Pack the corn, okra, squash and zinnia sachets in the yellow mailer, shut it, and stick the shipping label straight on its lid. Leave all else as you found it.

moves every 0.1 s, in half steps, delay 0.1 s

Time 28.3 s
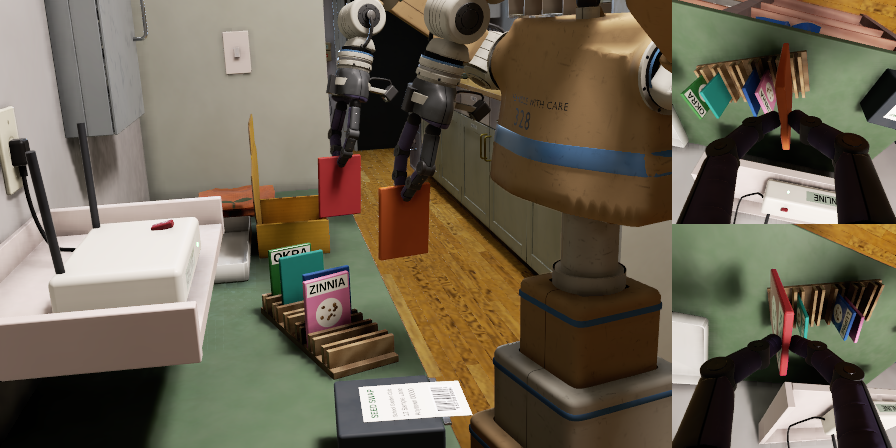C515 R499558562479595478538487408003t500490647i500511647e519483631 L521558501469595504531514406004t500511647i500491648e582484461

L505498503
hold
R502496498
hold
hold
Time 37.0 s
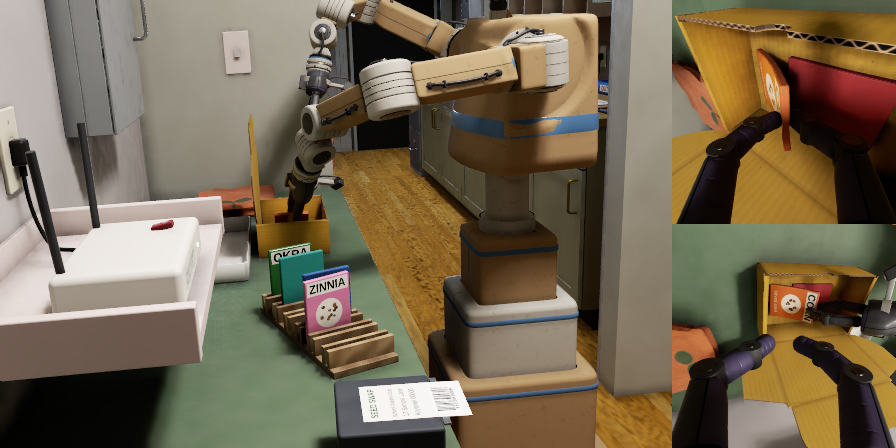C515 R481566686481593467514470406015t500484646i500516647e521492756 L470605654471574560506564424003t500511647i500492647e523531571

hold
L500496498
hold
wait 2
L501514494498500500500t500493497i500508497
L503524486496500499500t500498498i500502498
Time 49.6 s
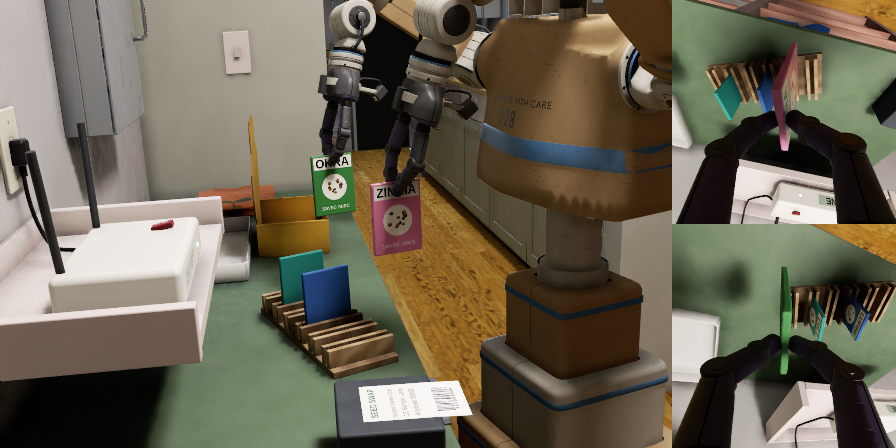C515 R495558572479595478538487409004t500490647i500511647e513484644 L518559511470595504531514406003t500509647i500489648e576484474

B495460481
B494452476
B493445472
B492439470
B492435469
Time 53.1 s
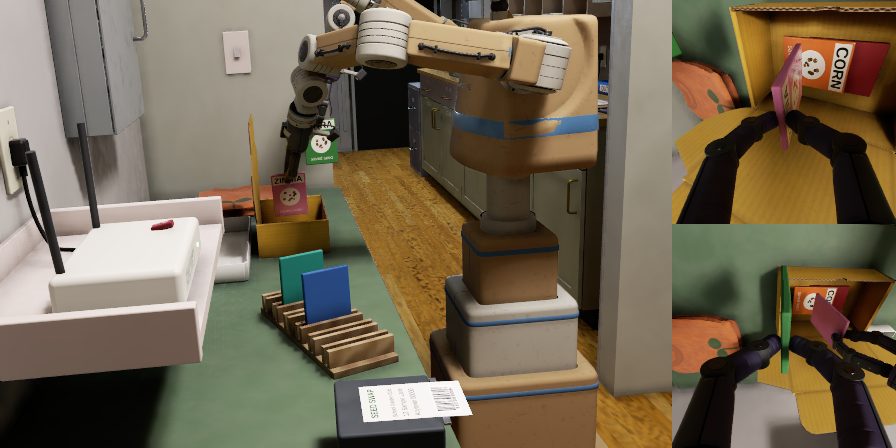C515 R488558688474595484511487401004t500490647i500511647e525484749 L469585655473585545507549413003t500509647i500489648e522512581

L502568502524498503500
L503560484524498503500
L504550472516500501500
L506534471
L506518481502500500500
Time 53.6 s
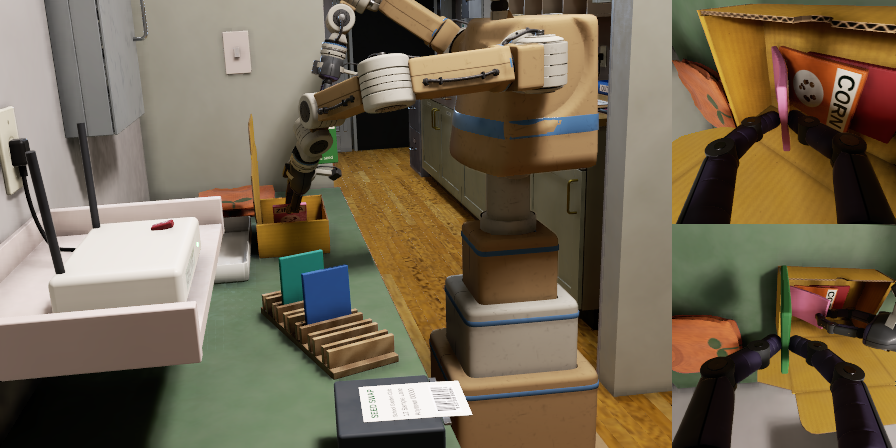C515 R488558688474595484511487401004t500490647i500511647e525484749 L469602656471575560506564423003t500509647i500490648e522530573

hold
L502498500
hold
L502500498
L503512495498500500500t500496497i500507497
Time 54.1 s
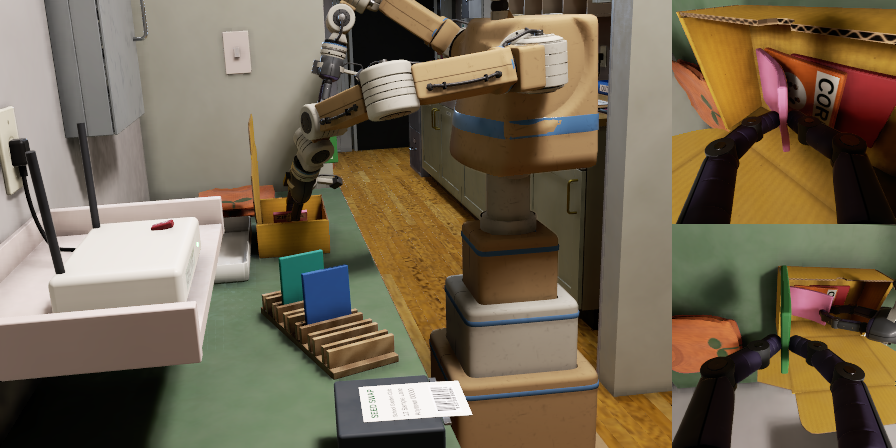C515 R488558688474595484511487401004t500490647i500511647e525484749 L469605654471574560506564424003t500510647i500490648e523532571

L502524488496500501500t500502498i500500498
L504510478492500500500t500505499i500495499
L505480468486500499500t500504499i500493500
L506444471482500498500t500504499i500493500e495438503
L509420475478500497500t500502500i500497500
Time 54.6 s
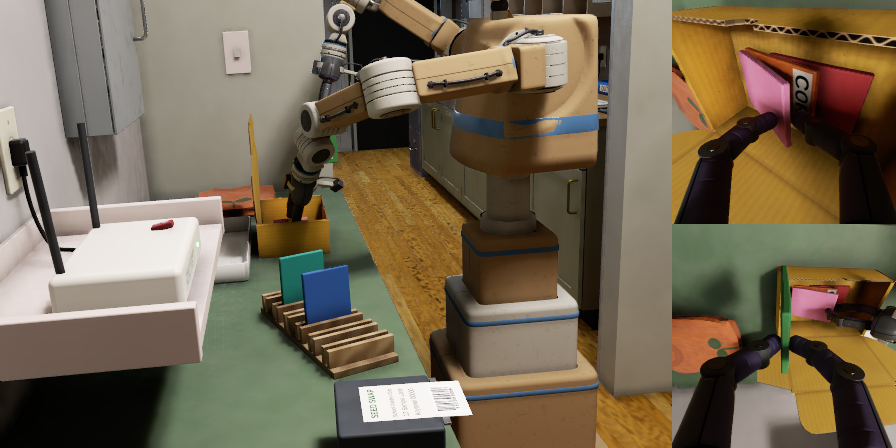C515 R488558688474595484511487401004t500490647i500511647e525484749 L470605648471579555506558419013t500515646i500486646e523530570

L516410471478502497500
R499500496498500500500 L524412464480504498500t500499500i500501500
R484514468492500498500 L534420454482504498500t500499500
R468530438484502497500 L540424447484504499500
R459536424480502496500 L541428441484506499500e530436474
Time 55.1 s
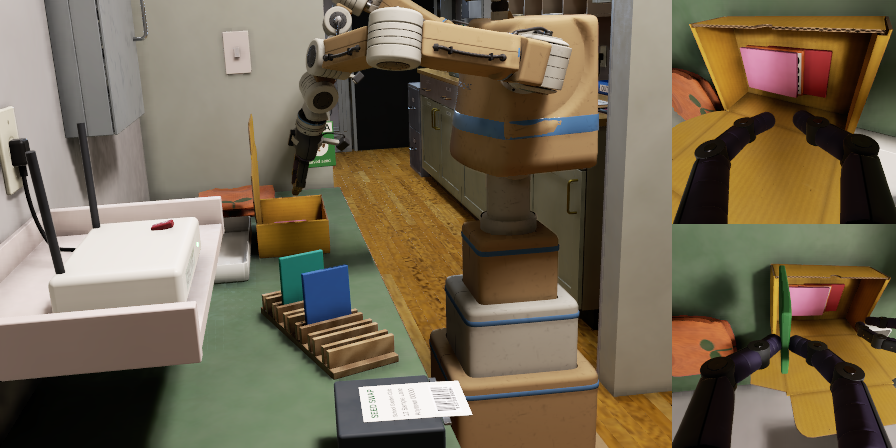C515 R484562681475595479510481402004t500490647i500511647e522488746 L476582637473588539505542409015t500516646i500484646e527508566

R457538422478502497500 L543428441484506497500
R459538424478502497500 L544428444484506497500
R460538426478502497500 L541434449484506497500
R464544427478502497500 L527456467
R469550430478502499500 L513482488
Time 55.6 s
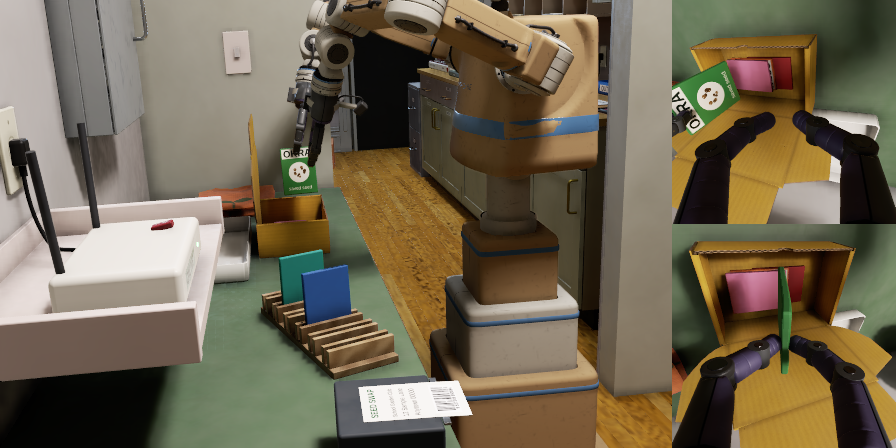C515 R473573660479590462507463408004t500490647i500511647e514501735 L486566623476592530501531405015t500516646i500485646e536494559

R480560441478500499500e480562478
R492570451480500500500e484562489
R500574461480500500500
R505576468478500499500
R502570490476500499500
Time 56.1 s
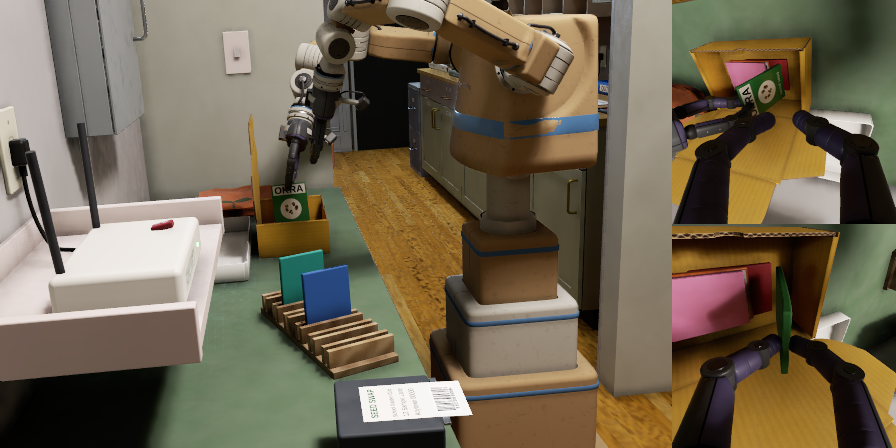C515 R470590648480583448506448415004t500490647i500511647e510514731 L486566622476593529501531405015t500516646i500485646e536494559

R502566511473500501500
R501550527482500500500
R502538531
R502518519
R503504507
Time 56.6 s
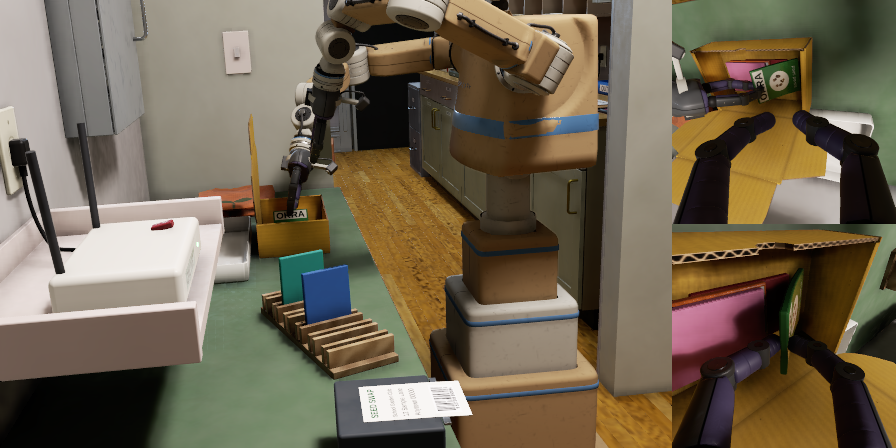C515 R470604651481575436506436423003t500490647i500510647e510531741 L486566623476593529501531405015t500516646i500485646e536494559

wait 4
R502496502 L504496503
hold
R502496502
L502496502
hold
hold
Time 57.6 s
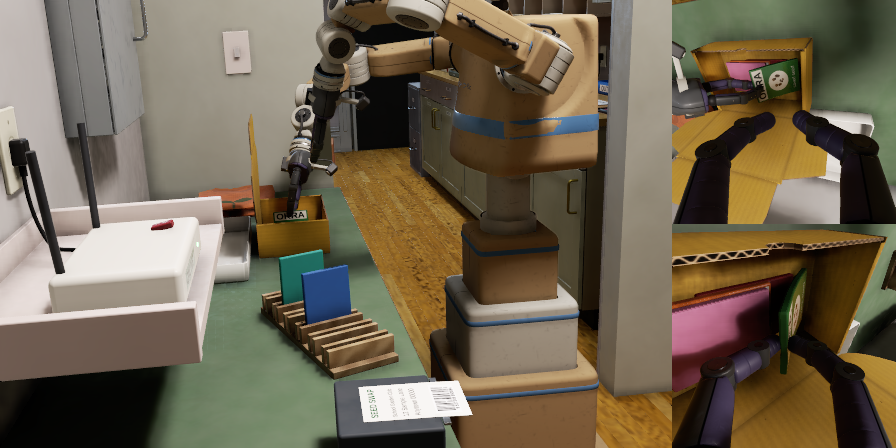C515 R469604651481575436506436423003t500490647i500510647e510531741 L486566623476593529501531405015t500516646i500485646e536494559

R503512507t500507497i500492497
R501524515502500500500t500501498i500497498
R501510525508502502500t500496499i500503500
R501482533514502501500t500495499i500506500
R501448533520500502500t500495499i500506500e497438495 L504498501
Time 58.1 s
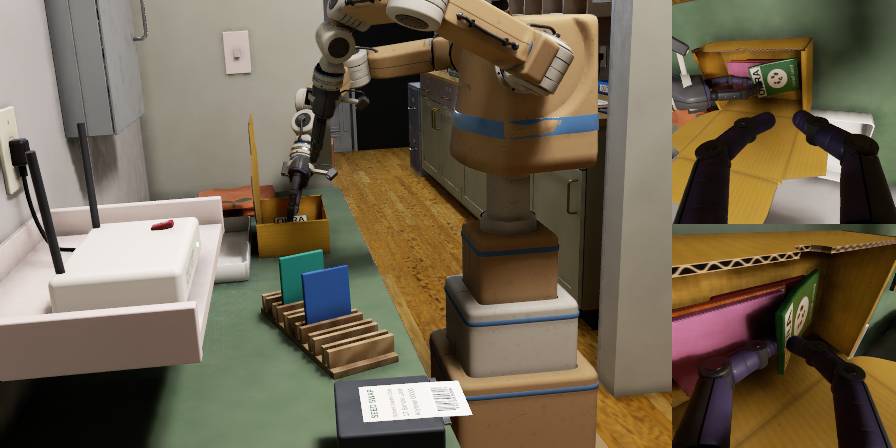C515 R469607654480576438506438422006t500488647i500510646e510532742 L486566623476593529501531405015t500516646i500485646e536494559

R504422529522498503500t500497500i500504500
R513412533522498501500t500499500i500501500
R520414543520498500500
R526420552518496502500
R533424560516494501500
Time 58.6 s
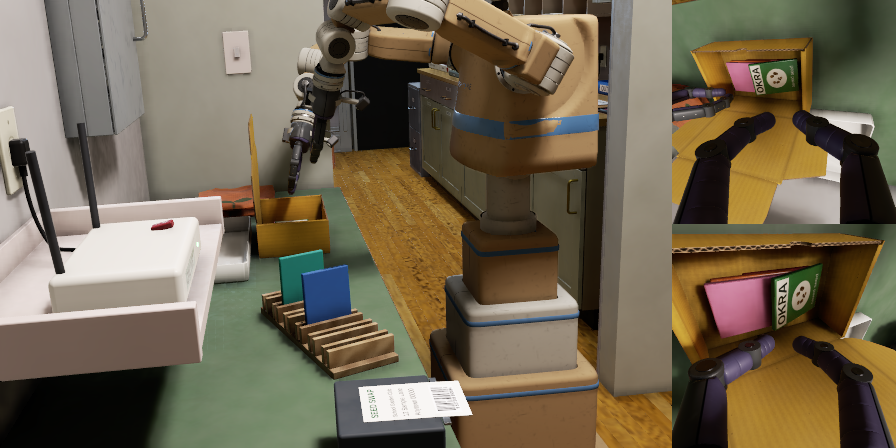C515 R471589664479586453508453412015t500483646i500515646e511513744 L486566623476593530501531405015t500516646i500485646e536494559

R534426564516494499500e526434532
R534430564516494499500
R534428564516494499500
R533434558515494499500
R521458535
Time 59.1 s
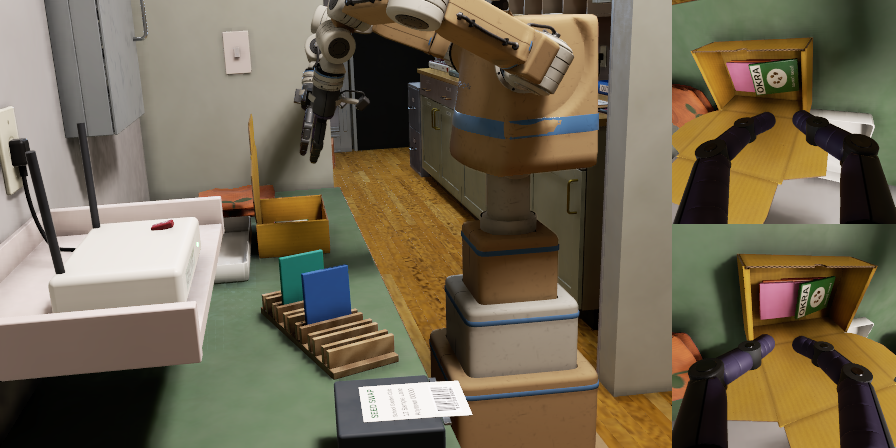C515 R479571681480591464513466407015t500483646i500515646e519497753 L486566623476593530501531405015t500516646i500485646e536494559

R510482512504498499500
hold
hold
R464496507494490507500t500494500i500507500 L466496487502510509500t500506500i500494500
R428496514489480514500t500482500i500519500 L430494475507522516500t500518500i500482500
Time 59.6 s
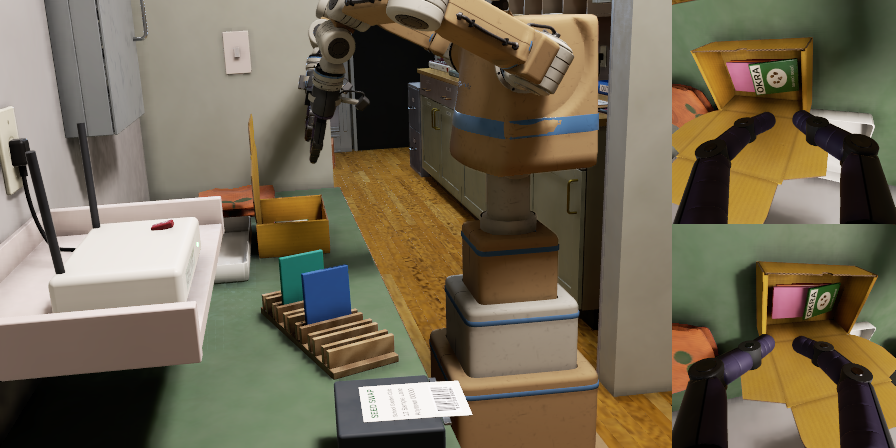C515 R481566685481593468514470406015t500483646i500515646e521493755 L486566623476593529501531405015t500516646i500485646e536494559

R410498518488476518500t500482500i500519500 L414496470510526519500t500519500i500481500
R408496518488476520500e490520498 L412496470510524520500
R410494518488476520500 L414496470510524520500
R415496515488476518500 L418496473510524520500
R441510500491482514500 L439510489507518516500
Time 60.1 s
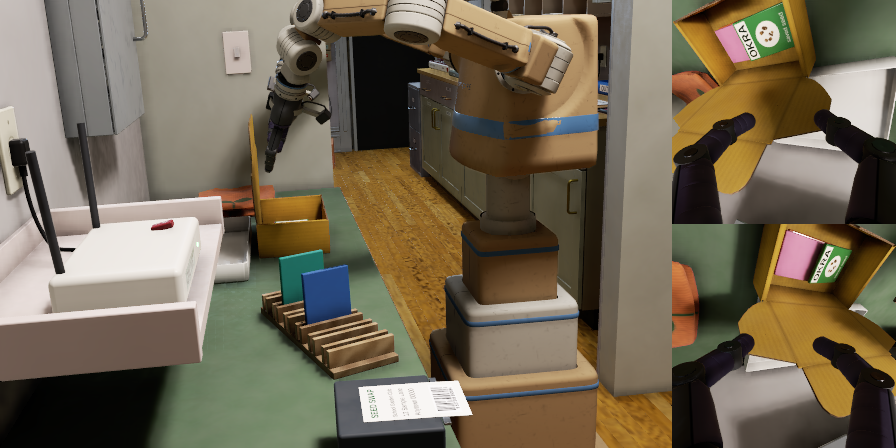C515 R458565689476586454538464415054t500464646i500535646e519499757 L464565616470586542475536410054t500536646i500465646e534500558

R466524485494490509500 L463524511504510511500
R489532475 L485532523
R502532472 L498532528e486518518
R506532469 L502534531e486516520
R506530473500502500500 L502528529500498500500
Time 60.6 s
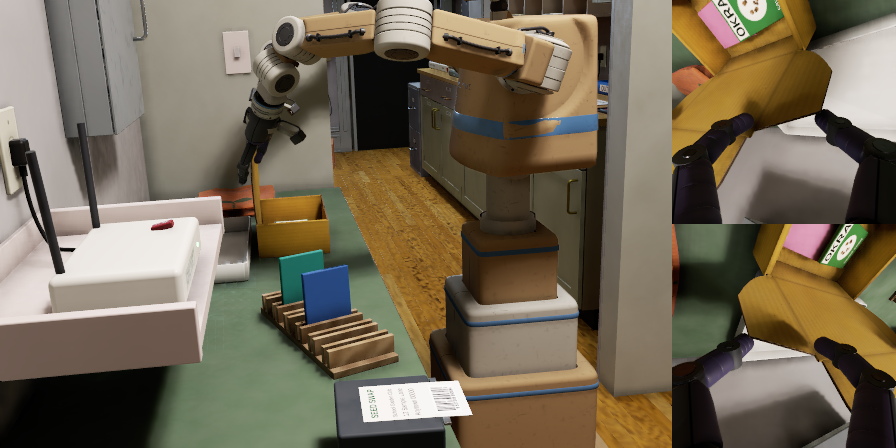C515 R449573684476582448548463420055t500464646i500536646e514506751 L454573619468582548465537414055t500536646i500465646e529507563

R504518480502510490500 L502518521499490487500
R504504491505520476500 L502504511497482477500
R505494497506524471500 L503494505498478471500
R505494497506524471500 L504494503498476469500
R503496496504524470500 L504496503500476469500
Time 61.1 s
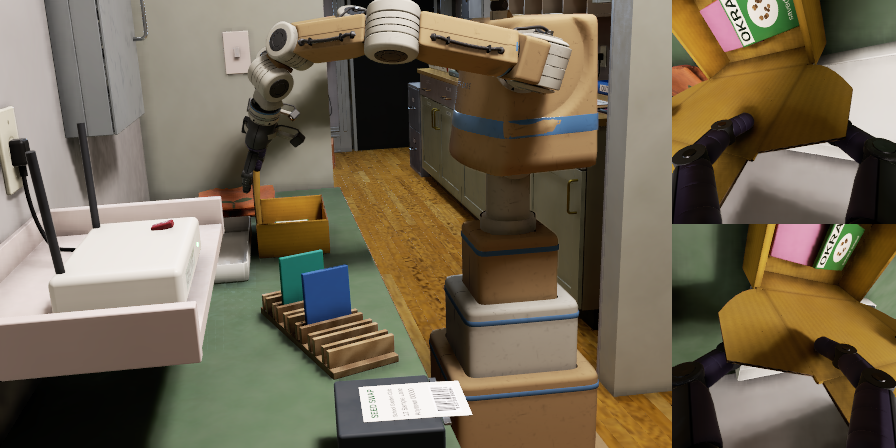C515 R449576681482586453533460414055t500464646i500535646e513507742 L454576623475586544480540411055t500536646i500465646e525507572

R503496496502524470500 L501496504502474472500
R503496496498524471500 L503494505506474473500i500499501
R507494495494526472500 L505494505512474474500t500499500
R509494496489524475500i500501501 L509494506517476477500
R511494496482522478500i500502501 L511494506521478480500t500498500i500497500
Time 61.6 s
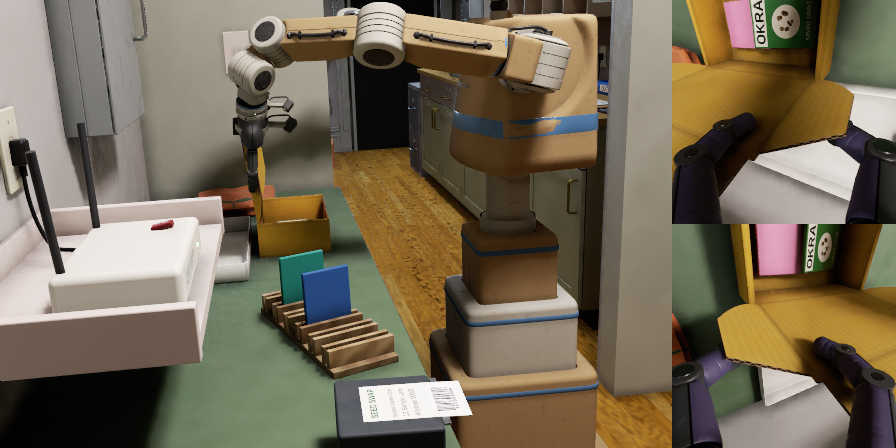C515 R449576680496589454501454411055t500463646i500534646e512510724 L453576623489589544512545412054t500537646i500466647e521510589

R515496497475520483500i500503501 L513496505528480485500i500496500
R515496499468520485500t500502500i500504500 L515496505533480488500
R515496499466518489500e492530570 L516496503534482493500i500496500
R516496501465516493500t500503500i500503500e496540587 L516496501537484498500t500497500i500496500
R516498503462514496500e503556595 L516498499538486502500
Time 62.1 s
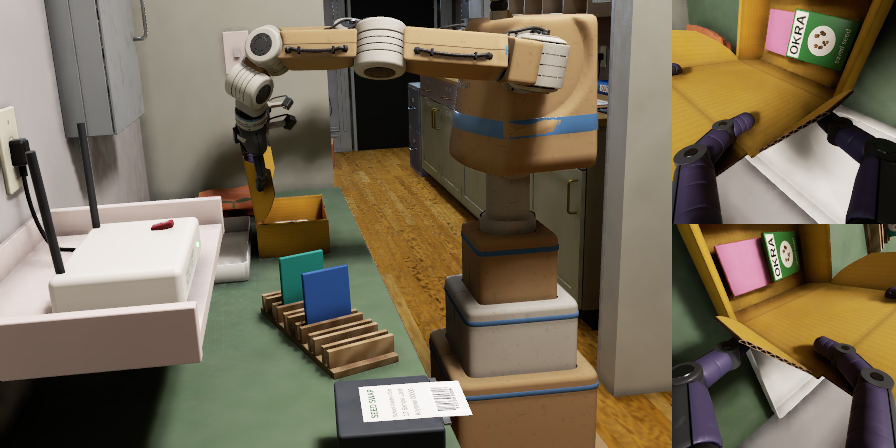C515 R451575679499577436478438425057t500462646i500536647e510515733 L455575625490577563533562429056t500538646i500465647e521515582

R516498503462512498500e510566588 L515498499538488506500
R514498503461512500500t500502500 L515498499540488506500i500499500
R512498502461512502500i500500499 L513498497540488506500
R511500506460512504500i500499499 L513498495539488508500e539574441
R511500508462510504500 L511500494537488510500i500501500
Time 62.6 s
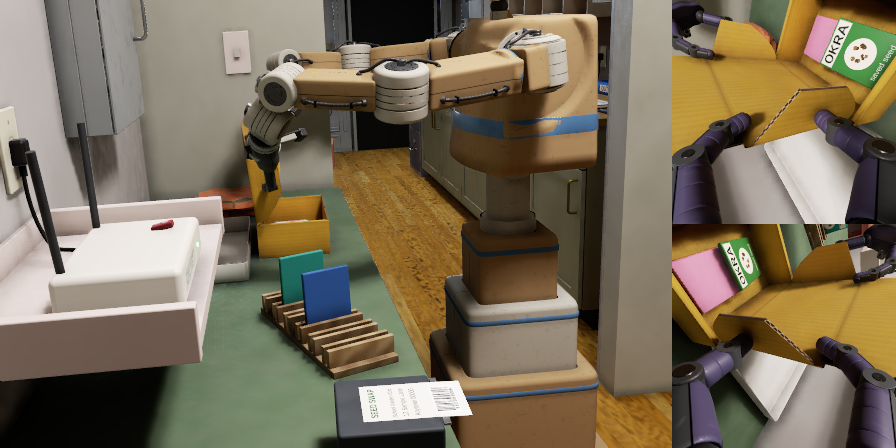C515 R453574679491552415470417453057t500464646i500537647e514532757 L457574624479552583537583458057t500536646i500462647e528533558

R511502508462510504500i500499500 L511500494536490512500
R511502508460510506500 L512502492538490512500i500502500
R510502510460512506500 L510502492538488512500
R508504510463514502500 L508504491537486508500
R506504509471518492500 L506504493529482496500
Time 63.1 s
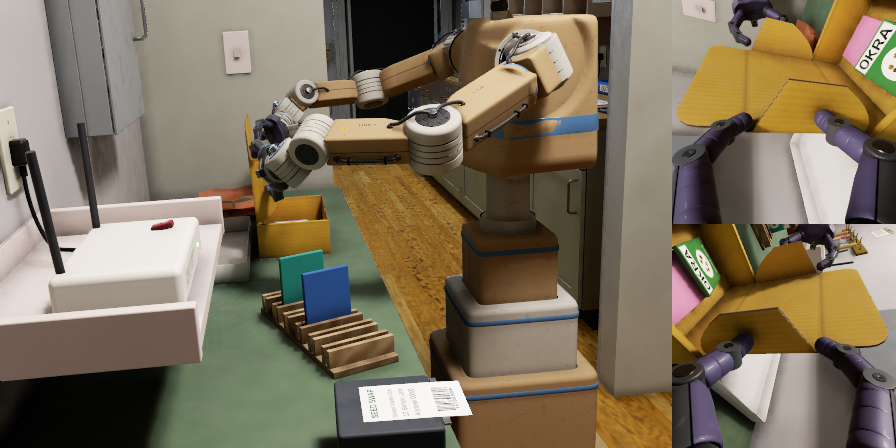C515 R455574682480520404471405486055t500464646i500536646e524552768 L459574622467520592531595491056t500536646i500463647e540552549

R503504507479520481500 L506504493524480483500
R501502504490520471500 L503502496514480474500
R500502500499516467500 L498502500506484469500
R498500498505512464500 L498500502501486465500
R497500495509510465500 L497500504497490465500t500500499
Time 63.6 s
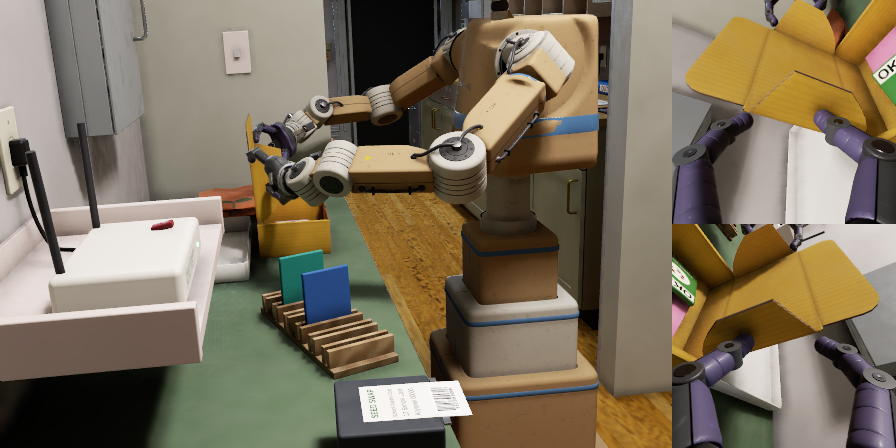C515 R454575684467512406454412505054t500465646i500536646e532561771 L459575620454511588545588512055t500535646i500464647e548562547

R495500493511506466500t500499500 L494500507493496464500
R496500491513500468500 L494500511489502465500t500501500
R495500485519490475500 L493498513483510472500
R495496483523480486500 L494496517479518483500
R500492482524474501500 L498494518478524497500
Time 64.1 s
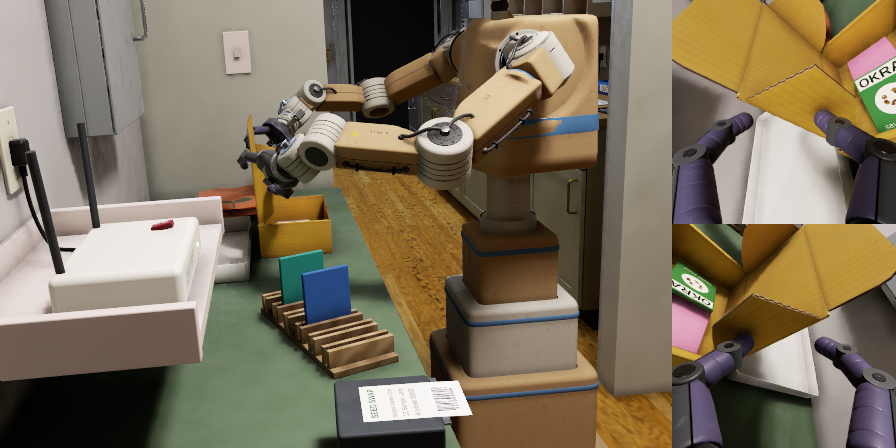C515 R452577682473534410430429494055t500465646i500536646e522551765 L457577622460534585570571504055t500536646i500464647e538551551

R506492483522472513500 L502492519478528508500
R508492483521472517500 L507492518477528514500
R508490483519474518500t500499500 L505490517478528516500
R506492489512484513500t500499501 L504492511486518509500
Lt500501501
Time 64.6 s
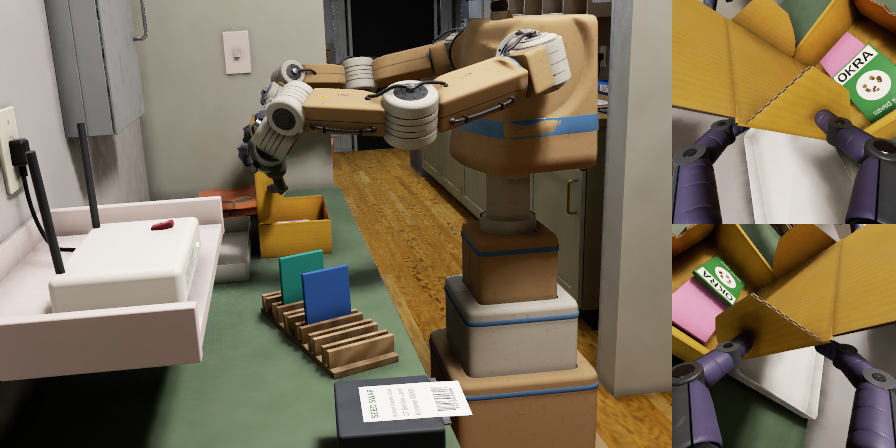C515 R453576678489547413441426468056t500464646i500536646e515539757 L457576626476547585563574477056t500536646i500464647e529539558

hold
L506496501500500502500
Lt500499500
hold
L504498503
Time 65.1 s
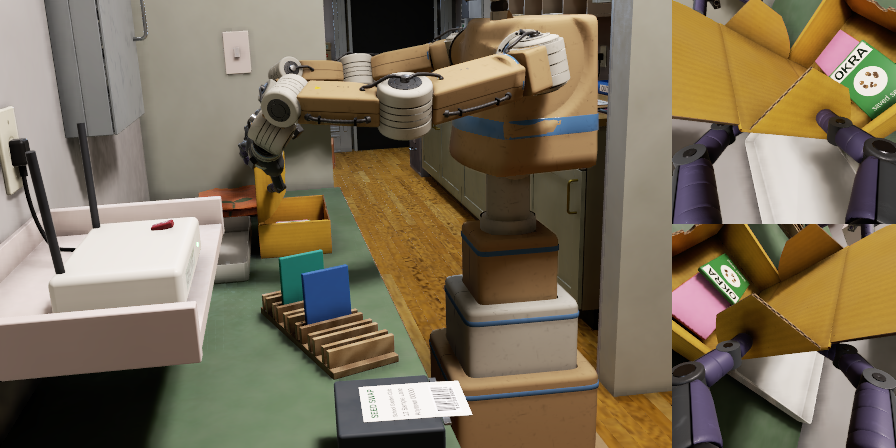C515 R453576678490549413444426464056t500463647i500536646e514537756 L457576626478549584561574473057t500537647i500464647e528537559

R504498499500498502500t500501499 L505498503500500502500
R515498497501492513500 L515498505498508512500t500498500
R528500494503486525500 L525500505495516524500
R536502493504484531500t500501500 L533502507494518529500t500498500
R538504496502484531500 L535504507494518531500t500499499
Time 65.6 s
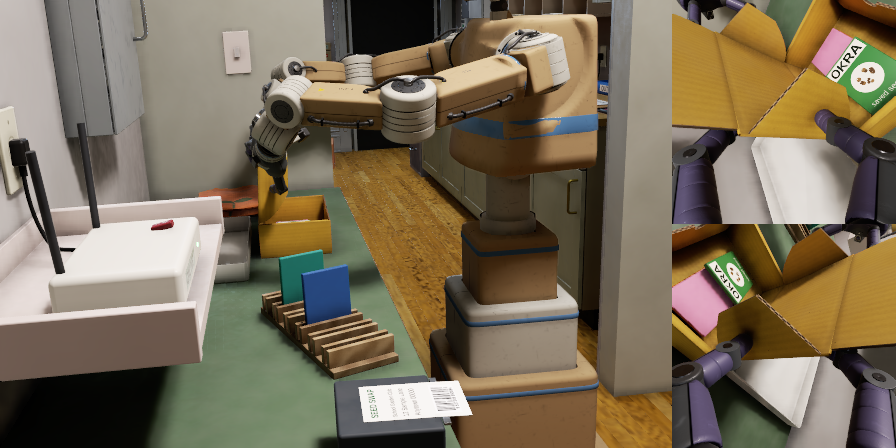C515 R457576677490550414459419458056t500464646i500536646e516539760 L461576627479549584547581465056t500536646i500464647e531539555

R535508497497484532500 L534508505497516532500
R533512499494484531500 L532512505501516533500
R535516499494482531500e519522524 L534514503503516533500
R535518499493482533500e517518524 L534516503503518533500
R533520501495482532500 L532518503499518533500
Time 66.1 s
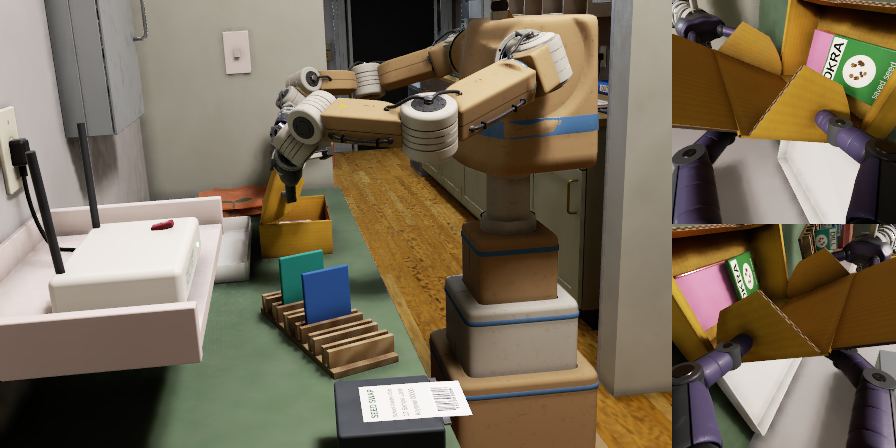C515 R465579677490544411486411457056t500463646i500536646e521545767 L468579627477544587519589460056t500536645i500464647e537545549

R530522502500482531500 L530520502495518532500i500501500
R528524502504482531500i500499501 L528524502492518529500t500499501
R524526501508482530500 L524526501488518526500
R520526500514488523500 L522526503483512521500
R516528499520494514500 L518526504481506514500i500502499e498490498
